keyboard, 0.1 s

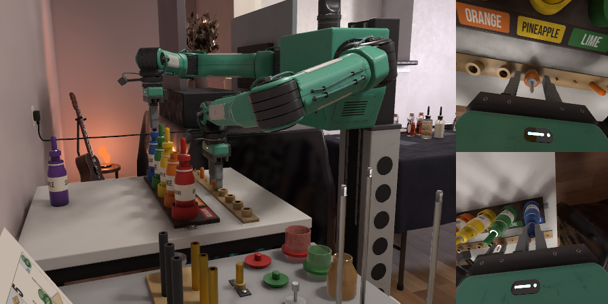R -243 172 1331, 1 100 0, -34 0 94, 13. L -41 333 1201, 0 100 0, -34 0 94, 48. Base. Camera 368, 0 20 98, 100 1 0

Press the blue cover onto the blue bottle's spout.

R> x13
